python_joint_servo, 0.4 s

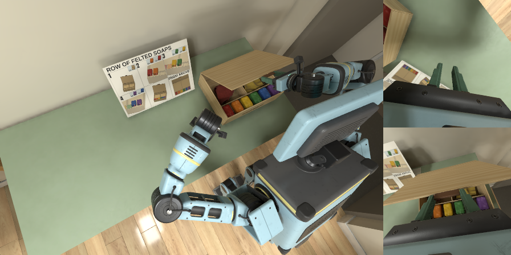R joints 151 35 -81 119 79 -97 83, 503 -126 1136, 70 -3 -71, -3 -100 1, 60. L joints 146 58 -87 116 -75 101 84, 452 275 1046, 15 0 -99, -41 91 -6, 24. Torso joints 342. Base. Camera 290 486 1868, 22 -23 -95, -49 -87 10
right.servo_j([2.630, 0.615, -1.421, 2.082, 1.376, -1.697, 1.457])
right.gripper.move(0.060)
left.servo_j([2.545, 1.017, -1.510, 2.027, -1.307, 1.771, 1.471])
left.gripper.move(0.024)
torso.move(0.342)
base.move(0.000, 0.000, 0.000)

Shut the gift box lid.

right.servo_j([2.579, 0.625, -1.423, 2.206, 1.400, -1.710, 1.567])
right.gripper.move(0.057)
left.servo_j([2.545, 1.019, -1.510, 2.027, -1.307, 1.771, 1.470])
